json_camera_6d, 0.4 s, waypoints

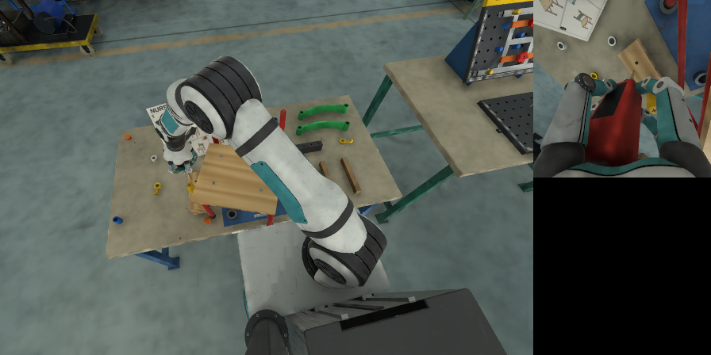R -344 -57 925, -20 38 90, 15 92 -35, 37, tips 0 -27 146, 32 1 146, 3 26 142, -9 24 143, -20 -9 144. Base. Head -12 62. Camera 1033, 0 -47 -88
{"arm": {"position": [-0.344, -0.057, 0.925], "rotation": [0.967, -0.066, 0.246, 0.153, 0.923, -0.354], "gripper": 0.037, "thumb": [0.000, -0.027, 0.146], "index": [0.032, 0.001, 0.146], "middle": [0.003, 0.026, 0.142], "ring": [-0.009, 0.024, 0.143], "little": [-0.020, -0.009, 0.144]}, "base": [0.000, 0.000, 0.000], "head": [-0.210, 1.082]}

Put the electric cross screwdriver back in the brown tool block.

{"arm": {"position": [-0.339, -0.056, 0.940], "rotation": [0.965, -0.079, 0.252, 0.168, 0.920, -0.354], "gripper": 0.022, "thumb": [0.000, -0.002, 0.131], "index": [-0.006, 0.006, 0.123], "middle": [-0.002, 0.004, 0.129], "ring": [0.000, -0.003, 0.128], "little": [0.008, -0.003, 0.126]}, "base": [0.000, 0.000, 0.000], "head": [-0.208, 1.082]}
